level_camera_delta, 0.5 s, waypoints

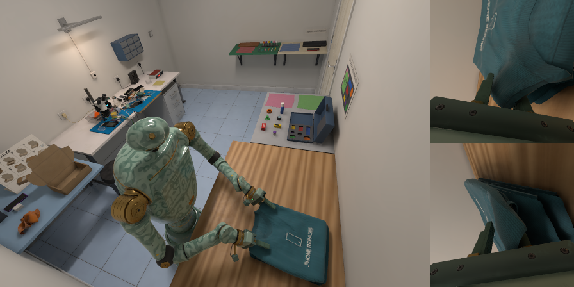R 93 1017 363, 86 48 -17, -45 87 18, 32. L 163 1011 555, 73 47 -49, -45 88 18, 32. Base. Camera 1884, -9 67 74, 99 14 0

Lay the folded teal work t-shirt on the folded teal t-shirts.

R516502500500500499501 L504496499 B500500500
